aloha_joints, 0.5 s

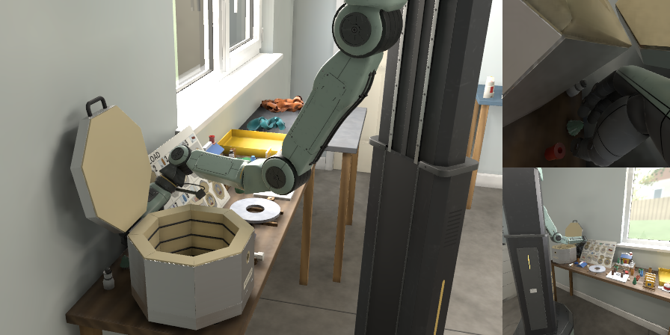R joints 63 21 68 46 -77 -98, 470 -429 75, 23 -15 -96, 89 42 15, 34, tips 19 30 149, 30 82 150, 8 83 150, -14 48 80. Torso joints 721. Base. Camera 833 891 846, -44 -81 -38, -88 47 1
[1.102, 0.363, 1.180, 0.809, -1.342, -1.716, 0.29, 0.019, 0.030, 0.149, 0.030, 0.082, 0.150, 0.008, 0.083, 0.150, -0.014, 0.048, 0.080, 0.721, 0.000, 0.000, 0.000]

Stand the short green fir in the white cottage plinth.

[1.042, 0.415, 1.064, 0.776, -1.288, -1.898, 0.29, 0.019, 0.030, 0.149, 0.030, 0.082, 0.150, 0.008, 0.083, 0.150, -0.014, 0.048, 0.079, 0.721, 0.000, 0.000, 0.000]
